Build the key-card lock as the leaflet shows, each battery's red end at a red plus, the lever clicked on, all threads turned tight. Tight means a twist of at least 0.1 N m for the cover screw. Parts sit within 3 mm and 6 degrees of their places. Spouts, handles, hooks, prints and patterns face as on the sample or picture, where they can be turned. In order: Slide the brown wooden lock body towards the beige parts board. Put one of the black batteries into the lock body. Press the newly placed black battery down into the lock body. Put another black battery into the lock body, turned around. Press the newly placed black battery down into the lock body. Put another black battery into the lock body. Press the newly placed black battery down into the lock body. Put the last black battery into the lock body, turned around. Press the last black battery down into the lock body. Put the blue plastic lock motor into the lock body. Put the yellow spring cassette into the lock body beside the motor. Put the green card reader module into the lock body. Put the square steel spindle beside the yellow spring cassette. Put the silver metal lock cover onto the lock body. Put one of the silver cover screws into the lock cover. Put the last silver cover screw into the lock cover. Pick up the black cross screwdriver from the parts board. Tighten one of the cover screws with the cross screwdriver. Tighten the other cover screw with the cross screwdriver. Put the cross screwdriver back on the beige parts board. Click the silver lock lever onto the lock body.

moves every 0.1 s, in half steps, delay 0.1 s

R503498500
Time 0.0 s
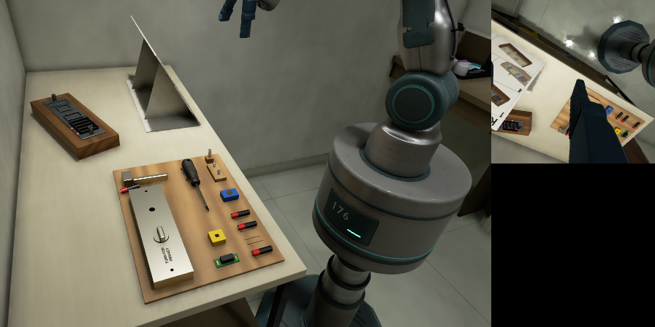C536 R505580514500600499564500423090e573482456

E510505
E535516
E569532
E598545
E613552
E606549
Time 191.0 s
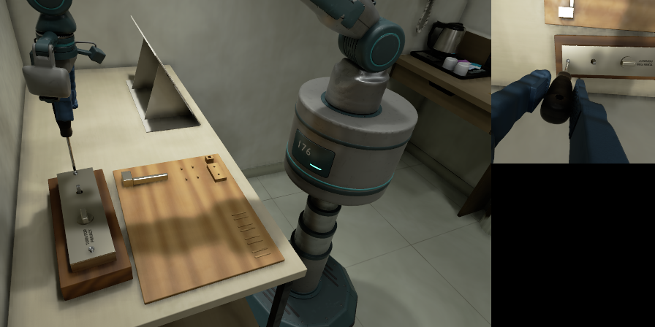C536 R413605417493600499520500402031e503511450

R509496517501374498500
R505496518500374500500
R501496519500376500500
R498496516502376499500
R494496513502374500500
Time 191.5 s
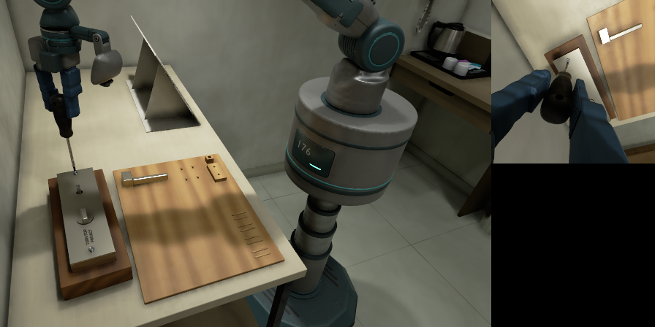C536 R414605422499600493599500484031e502511453

R491498512502374500500
R487496509500374500500
R487496507500378500500
R487498502500390500500
R493498500501410502500
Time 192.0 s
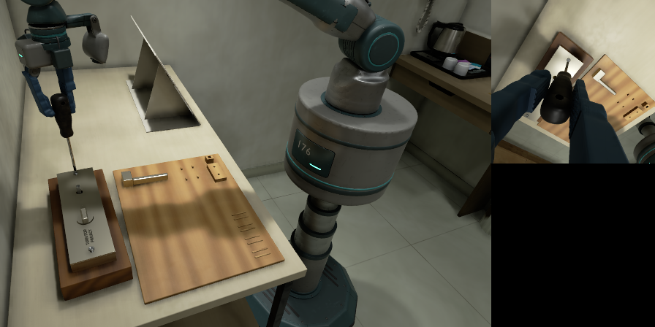C536 R411604424505600495567500574031e497520453

R497502499501446502500
R502504499
R504510501
R504510501498506500500
R510508500498532500500
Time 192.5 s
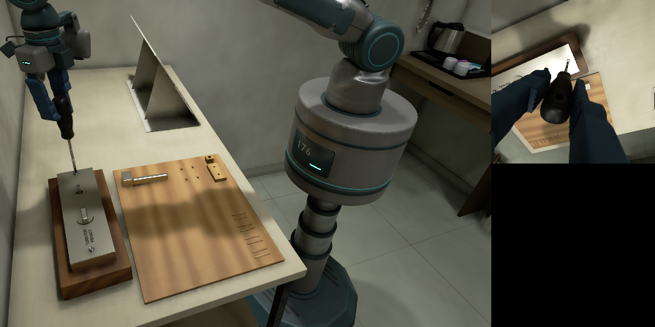C536 R409606424506600499520500598031e495525452

R516504498498566500500
R520504496498596501500
R519504494497616499500
R520504491496624498500
R518504487497628500500
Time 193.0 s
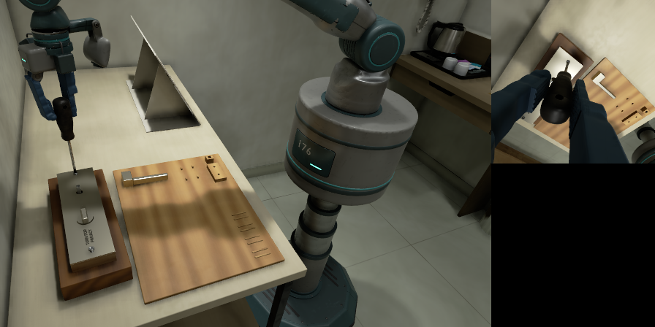C536 R411607424504600496565501576031e498518453

R516504484498628499500
R512504483496626499500
R508504483496626500500
R506504481496626501500
R501504480498628501500
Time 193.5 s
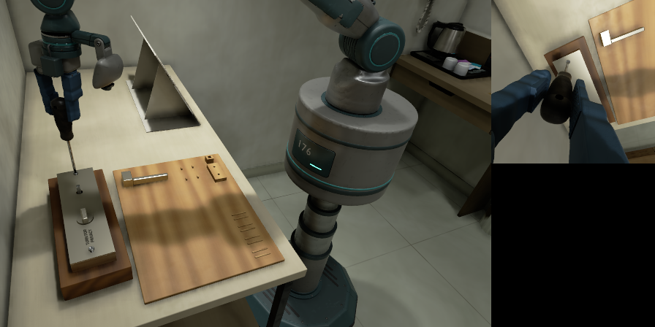C536 R414607421498600494597501477031e502511452

R498504482497628502500
R494502486496628501500
R491502488497624501500
R491502490497610501500
R493502495498590502500
